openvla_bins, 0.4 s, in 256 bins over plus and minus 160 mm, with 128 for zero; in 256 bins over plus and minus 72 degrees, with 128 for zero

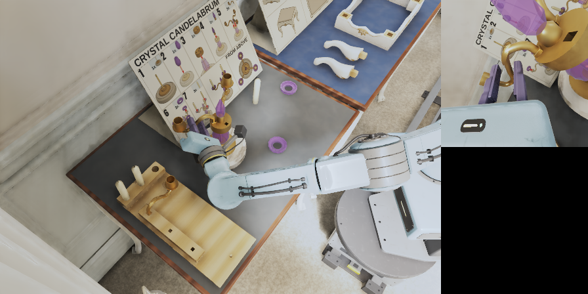R -54 -56 896, -35 -80 50, 65 18 74, 24. Camera 878, -1 -55 -84

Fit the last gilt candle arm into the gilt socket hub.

139 129 114 126 128 129 85
